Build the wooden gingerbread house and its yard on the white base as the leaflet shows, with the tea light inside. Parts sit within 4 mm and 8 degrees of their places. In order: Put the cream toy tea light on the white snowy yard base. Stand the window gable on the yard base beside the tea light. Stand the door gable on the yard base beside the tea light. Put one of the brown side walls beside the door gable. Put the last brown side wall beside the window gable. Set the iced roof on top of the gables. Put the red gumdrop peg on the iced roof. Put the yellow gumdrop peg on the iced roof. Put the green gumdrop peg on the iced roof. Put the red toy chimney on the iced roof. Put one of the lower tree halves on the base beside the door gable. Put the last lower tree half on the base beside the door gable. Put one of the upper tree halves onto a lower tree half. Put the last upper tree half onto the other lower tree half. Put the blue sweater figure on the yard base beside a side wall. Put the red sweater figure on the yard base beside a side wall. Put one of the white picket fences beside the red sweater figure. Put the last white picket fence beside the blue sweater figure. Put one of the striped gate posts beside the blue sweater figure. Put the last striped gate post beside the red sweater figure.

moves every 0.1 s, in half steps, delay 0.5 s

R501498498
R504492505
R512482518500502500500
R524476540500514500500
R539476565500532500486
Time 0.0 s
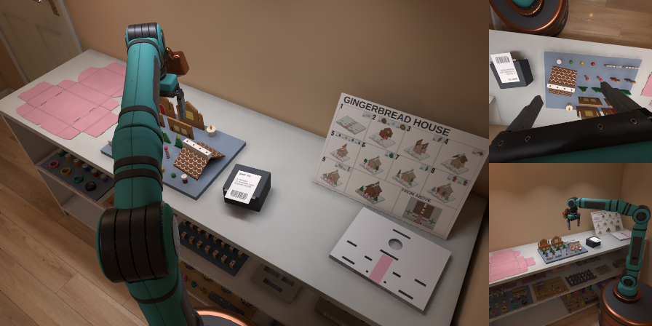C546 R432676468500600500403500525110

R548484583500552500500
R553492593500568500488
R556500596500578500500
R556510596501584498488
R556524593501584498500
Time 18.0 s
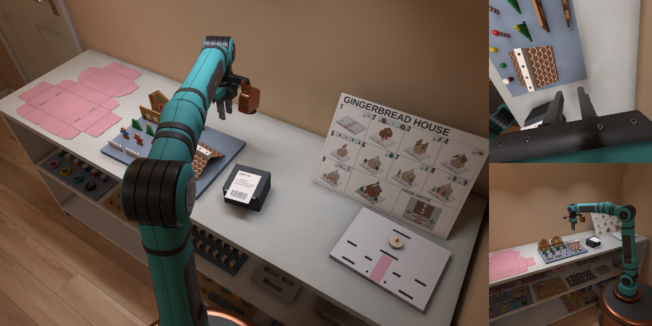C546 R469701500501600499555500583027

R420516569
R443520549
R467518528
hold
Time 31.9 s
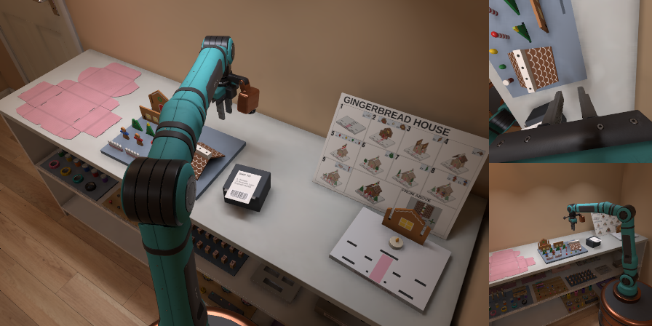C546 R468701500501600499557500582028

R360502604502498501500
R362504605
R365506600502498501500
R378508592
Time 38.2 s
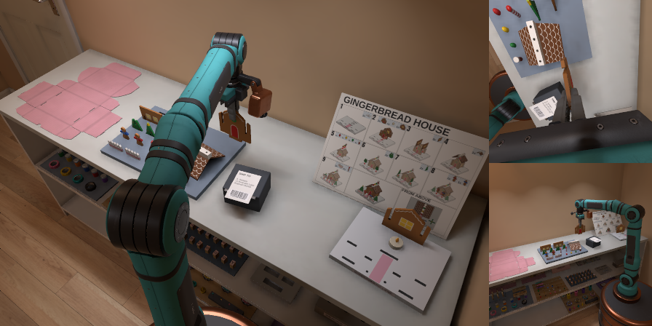C546 R485690477500600500557500582005

R628498386
R628498386498502499500
R628498386
R625496386498502499500
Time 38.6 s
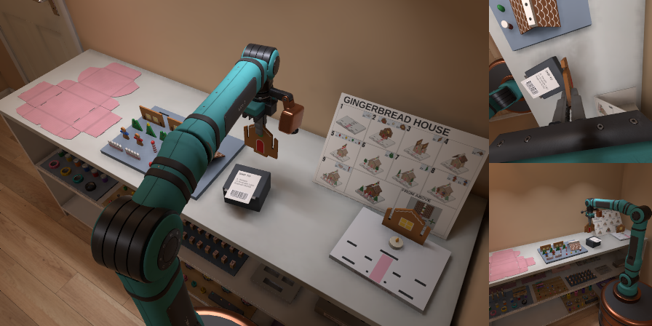C546 R505690459499600500558500581005

R625496386499502497500
R626498385499504497500
R628502386
R628506386
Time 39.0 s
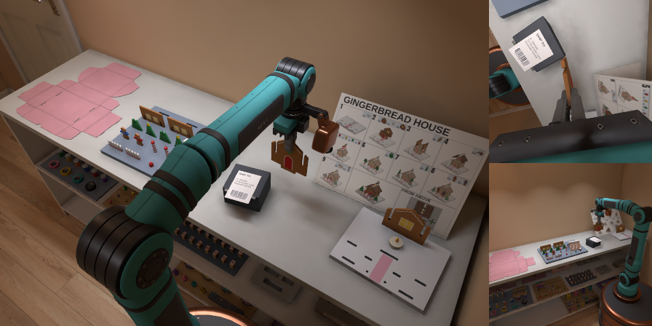C546 R525690441499600501559500581005

R626510387498502499500
R625518386
R624526388
R619540392497502498500
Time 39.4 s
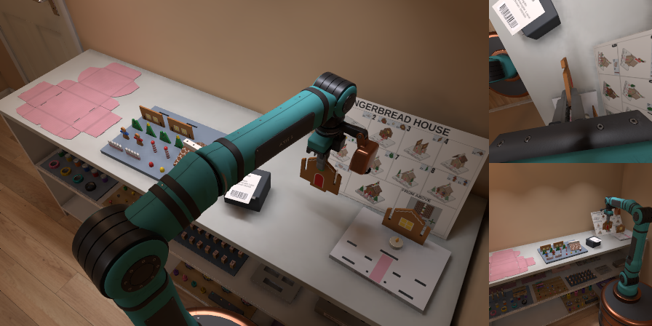C546 R545690422499600501560500580005

R610554401
R588570419
R566578441499502497500
R538572465
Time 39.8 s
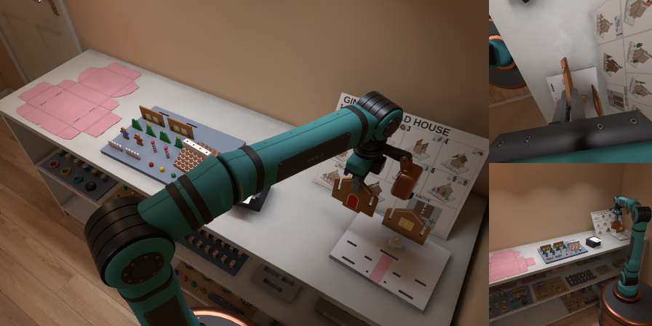C546 R567692402499600501561500579005

R518558483
R504536493
hold
R498504499
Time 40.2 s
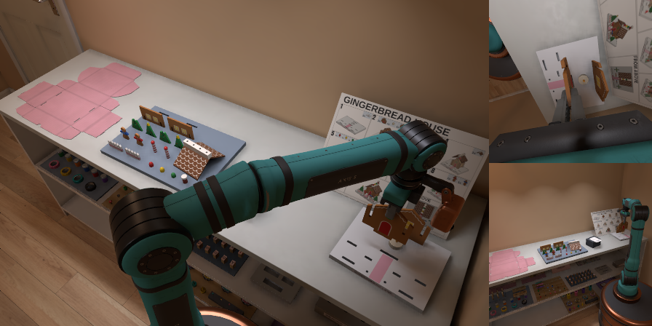C546 R584701387499600500562500578005

hold
hold
hold
hold
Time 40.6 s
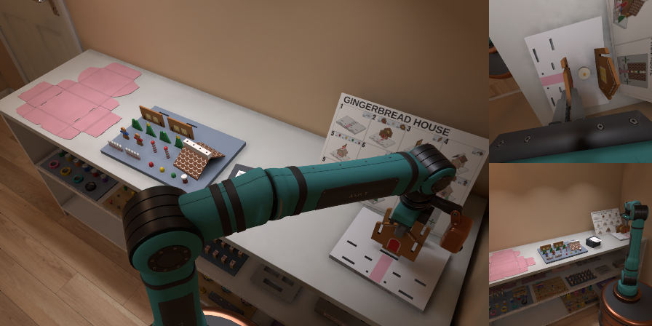C546 R588710384500600500563500578005

R494498501
hold
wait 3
R498500499
R498504499
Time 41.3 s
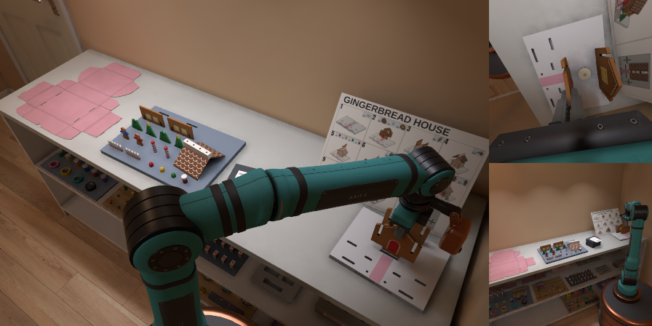C546 R587711384500600500563500578005

R498508499
R498510499
R497512498
R497512498
R497512498
R498512499
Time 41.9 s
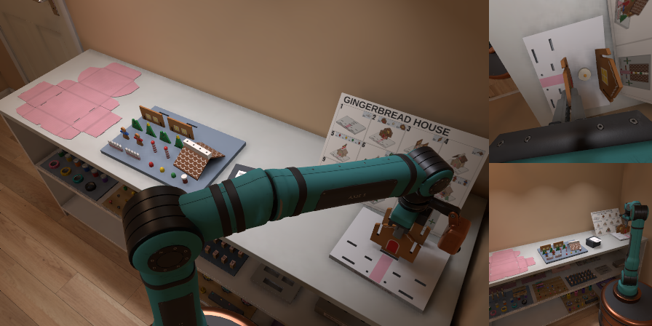C546 R587712384500600500563500578005

R498512499
R498512499
R498510499
R498510499
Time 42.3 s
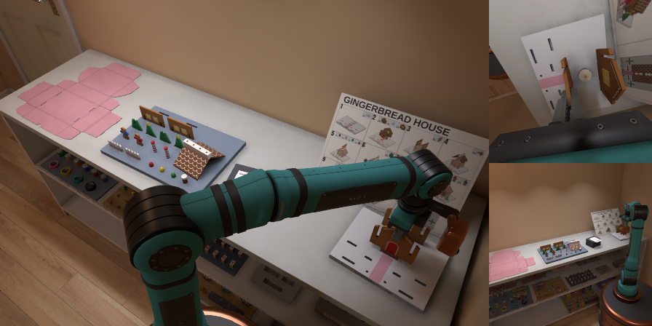C546 R587714384500600500563500578005

R498508499
hold
R498498499
hold
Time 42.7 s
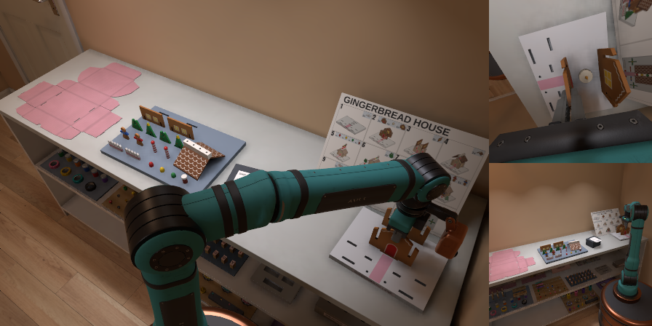C546 R587717384500600500563500578005

hold
hold
hold
hold
R498498499500500500517
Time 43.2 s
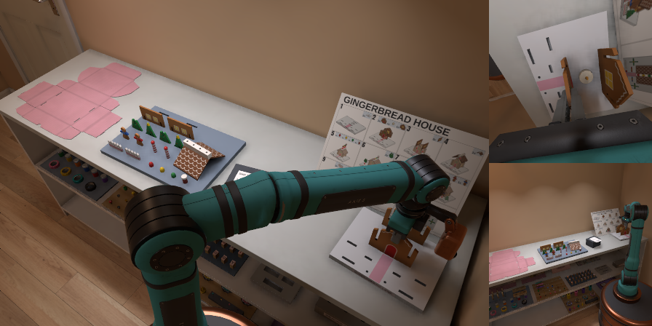C546 R587717384500600500563500578005

hold
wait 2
R497488498
R497468498
R496446499
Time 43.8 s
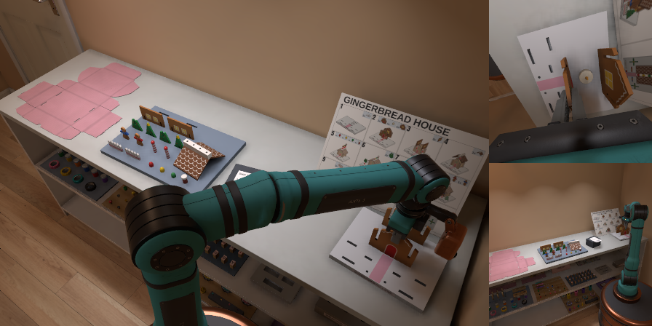C546 R587717384500600500563500578018

R494430501
R484428509
R466438525
R440450546
R411462571500498500500
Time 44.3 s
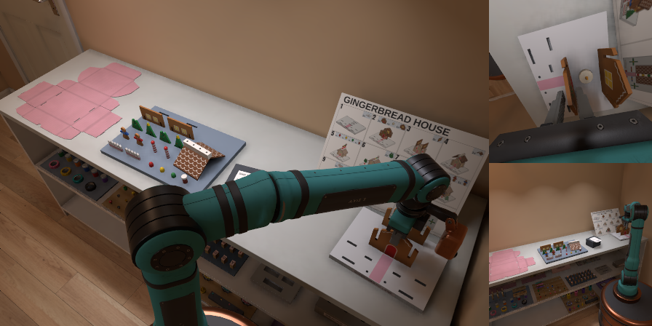C546 R587715384500600500563500578022

R390472588
R376480598500496500500
R369484602502496501503
R366488605
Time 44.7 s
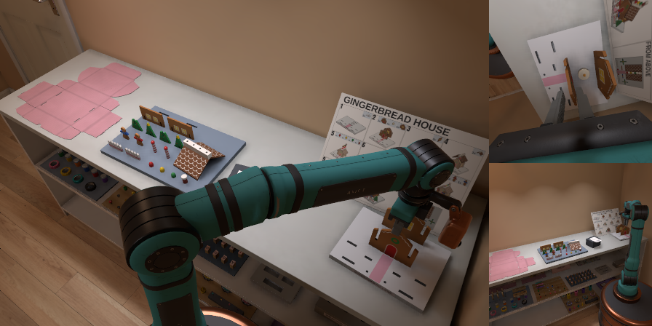C546 R586706386500600500563500578022

R365492607
R365496607502498501500
R365496607502496501500
R365498607
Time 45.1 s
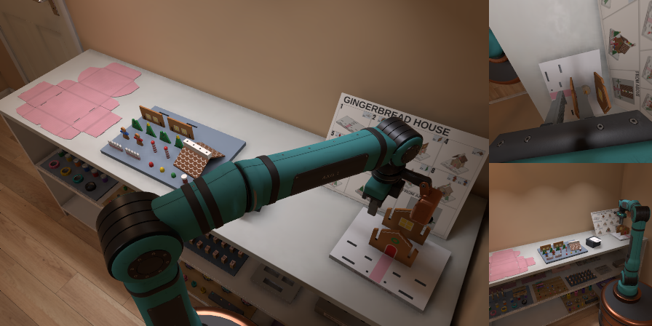C546 R570701398501600499562500579022

R365498607
R365498607501498503500
R365498607501496503503
R365498607
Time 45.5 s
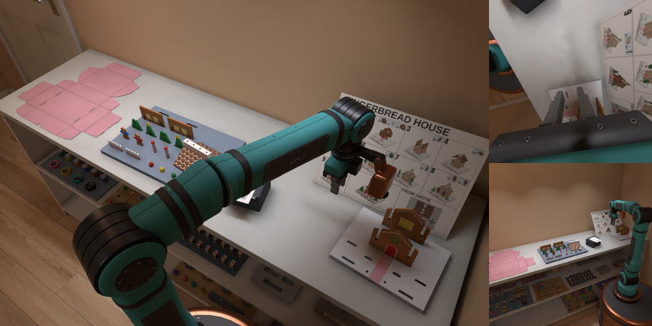C546 R547699418501600500561500580025

R364498609502496501500
R364498609
R364498609
R365498607502496501500
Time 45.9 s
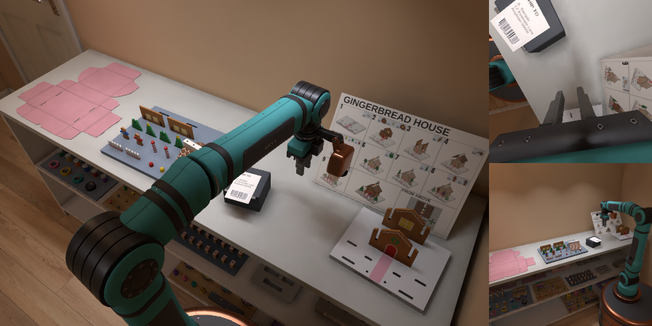C546 R526699435501600499559500580026

R365498607
R365500607
R367500608501498503500
R367500608501496503500
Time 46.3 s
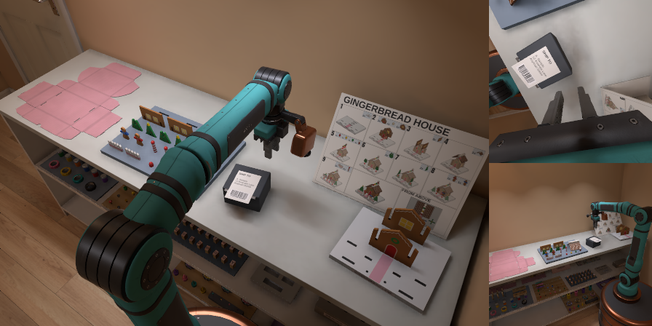C546 R505699453501600499558500582028

R367502608
R365506607
R365510607503498502500
R367516608503496502500
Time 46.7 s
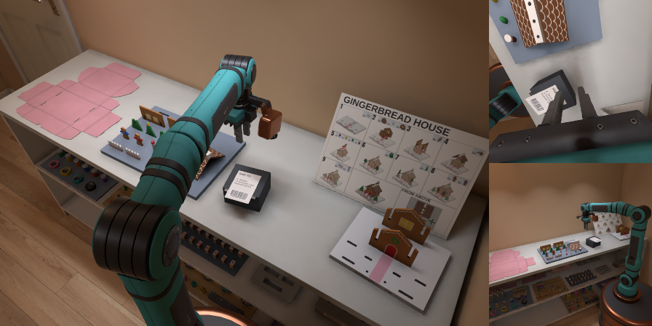C546 R486699468501600499557500582028

R368524606
R372536604
R381550598501498503500
R399566582
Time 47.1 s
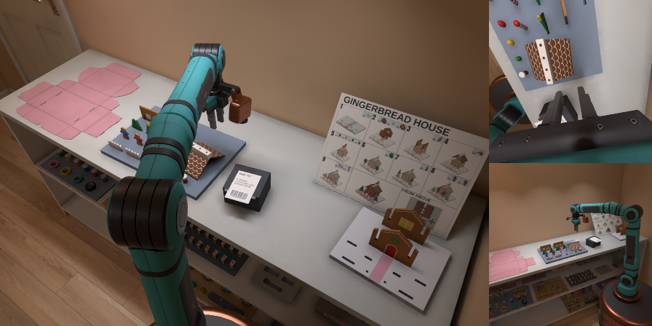C546 R465699485501600499555500583028

R424574562
R453572538
R478558519
R493536507
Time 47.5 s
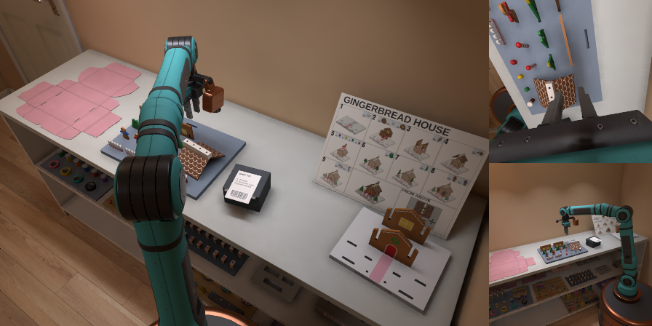C546 R444703502501600500554500584028

hold
hold
R501500498
hold
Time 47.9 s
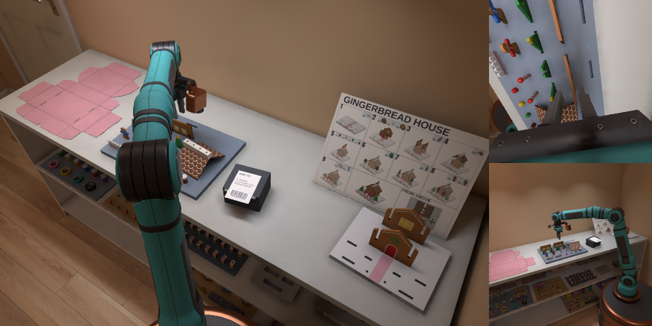C546 R429715515500600500553500585028

hold
hold
hold
R502496497
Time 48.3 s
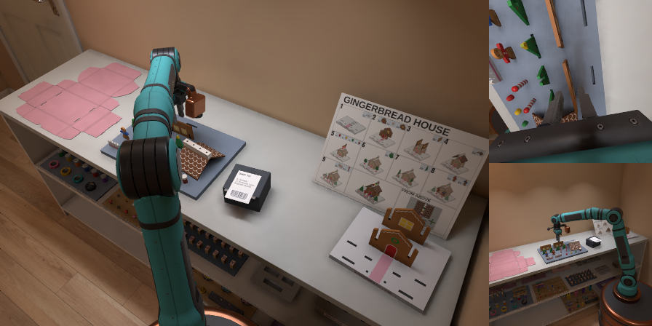C546 R429719515500600500553500585028

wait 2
R504518498
R504538498
R504552498
R502550497
R501532498
hold
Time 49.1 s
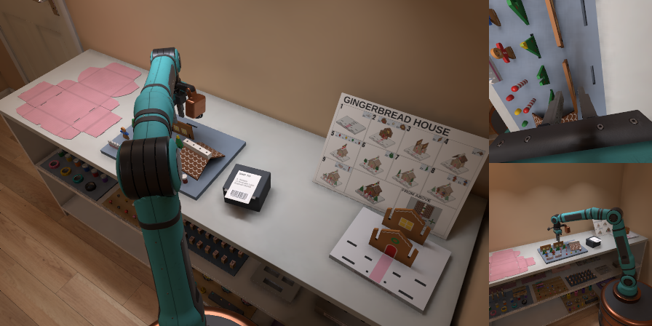C546 R429719515500600500553500585028

R501504498
R501498498501500498472
hold
hold
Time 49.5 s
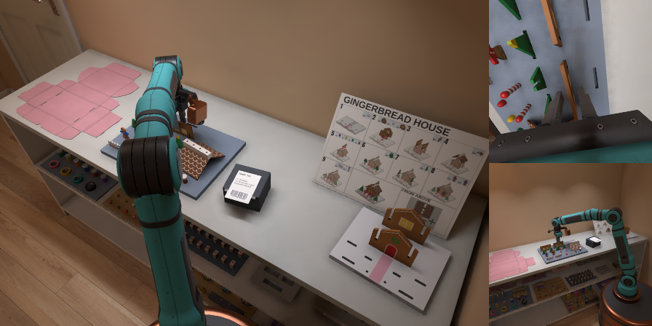C546 R429727515500600500553500585028

R501496498500500500500
hold
hold
R502480497
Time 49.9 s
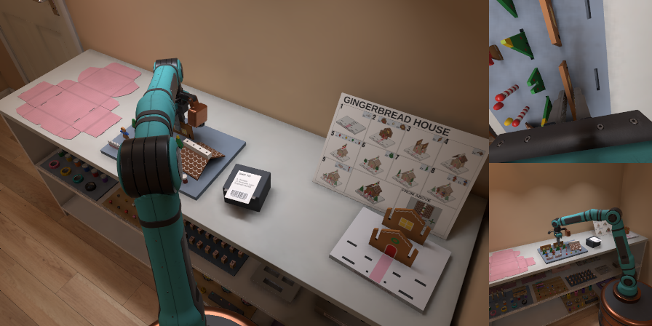C546 R429728515500600500553500585005

R502460497
R503428495
R508402491
R522378481500496500500
R541364467500492500500
R566364448500484500500
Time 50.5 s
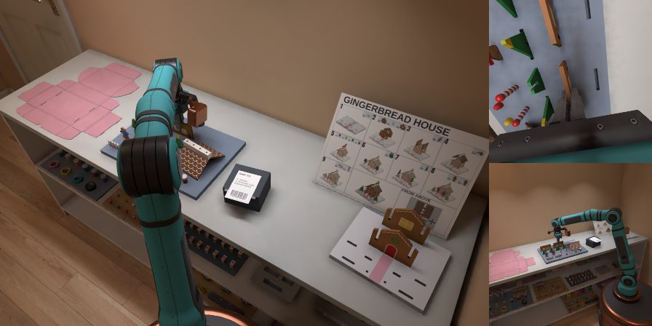C546 R429727515500600500553500585005

R588378434500476500500
R607398420500470500500
R621420410500466500500
R631440402500466500500
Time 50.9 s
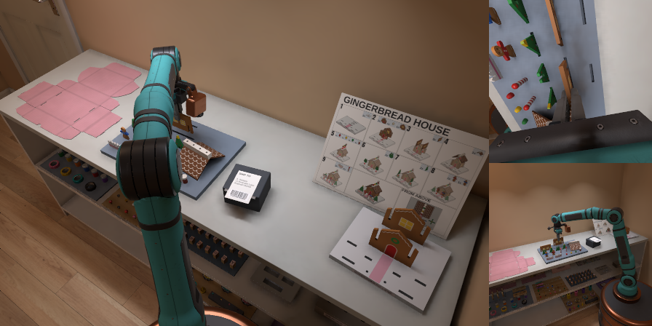C546 R430715514500600500553500585005

R637454397500466500500
R638468395498466499500
R639480394498466499500
R641490395499466497500
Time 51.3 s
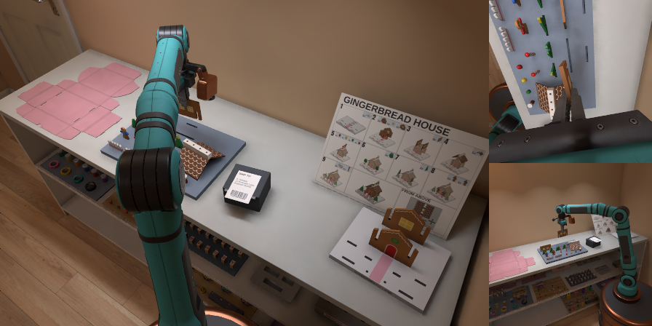C546 R445693504500600500541500591005

R641496395499466497500
R642498393499466497500
R641498395499466497500
R642498393499466497500
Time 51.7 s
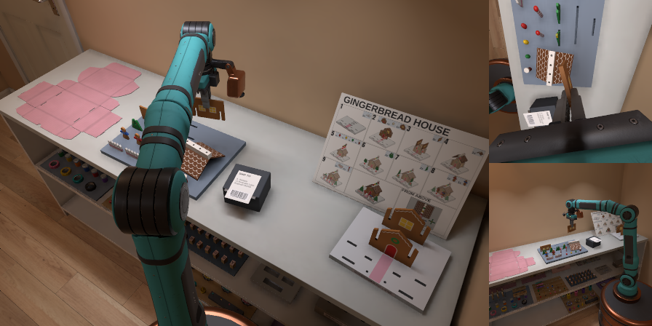C546 R466686488499600500523500597005

R639500394498466499500
R640500392498466499500
R639500394498466499500
R642500393499466497500
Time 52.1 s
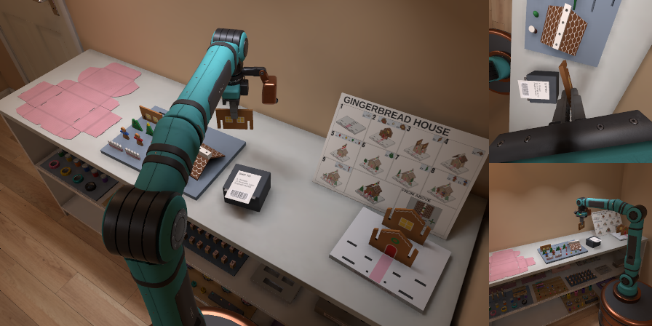C546 R486685473499600500506500600005

R641498395499466497500
R641500395499466497500
R641500395499466497500
R642500393499466497500
